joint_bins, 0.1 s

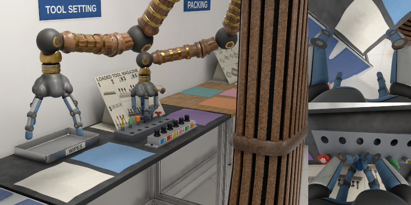R joints 54 35 -101 86 35 -81 0, 577 -161 70, 0 0 -100, 73 69 0, 9, tips 0 -14 178, 14 0 179, 0 14 179, -14 1 179. L joints -23 43 99 108 -43 -97 5, 438 569 231, 0 0 -100, 0 -100 0, 195, tips 0 110 179, 110 0 179, 0 -110 179, -110 0 179. Torso joints 696. Base. Camera -584 1523 648, 53 -81 -24, -84 -55 0

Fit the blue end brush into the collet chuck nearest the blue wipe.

129 128 128 131 128 125 129 0 128 128 128 128 128 128 128 128 128 128 128 128 128 128 128 128 128 128 128 255 128 128 128 128 128 128 128 128 128 128 128 128 128 128 128 128
